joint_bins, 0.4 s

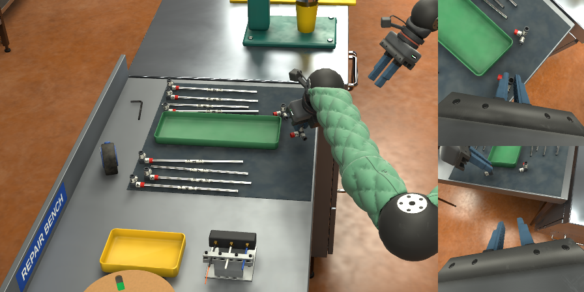R joints 73 13 -74 97 -112 65 10, 760 277 996, 21 59 -78, 94 -33 0, 27. L joints 63 76 -67 107 -107 58 19, 792 516 939, 51 -13 -85, -25 -97 0, 12. Torso joints 652. Camera -307 1536 1990, 66 -46 -60, -60 -80 -5

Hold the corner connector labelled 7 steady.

128 128 128 128 128 128 128 64 123 127 126 127 124 123 129 0 128
